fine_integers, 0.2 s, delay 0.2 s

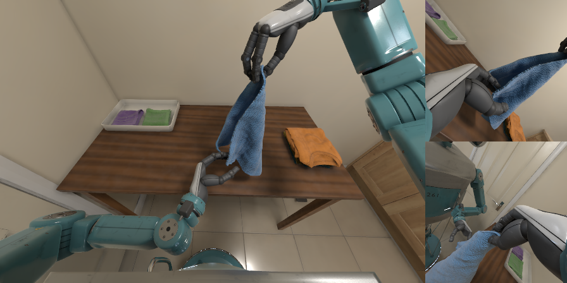R 466 -102 1212, -21 20 -96, -27 93 26, 0, tips 16 40 124, 21 54 125, 4 54 124. L 377 -50 999, 40 -91 7, -91 -39 14, 40, tips 15 -19 124, 21 -74 126, 4 -75 125. Base. Head 0 49. Camera 149 0 1353, 66 0 -75, 0 -100 0
46579,-10214,121232,4487,-29124,-3491,0,1629,3969,12363,2055,5387,12500,405,5421,12404,37670,-5018,99886,14741,-8225,14529,4005,1535,-1934,12419,2096,-7388,12565,405,-7491,12515,0,0,0,-7,8495

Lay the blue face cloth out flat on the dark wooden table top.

46577,-10213,121244,4491,-29122,-3490,0,1738,5700,11655,2002,4263,12061,432,5049,12214,38399,-4851,99741,14747,-8224,14531,2452,1542,-2790,12421,2095,-6519,12567,407,-6654,12521,3,-1,0,12,8501
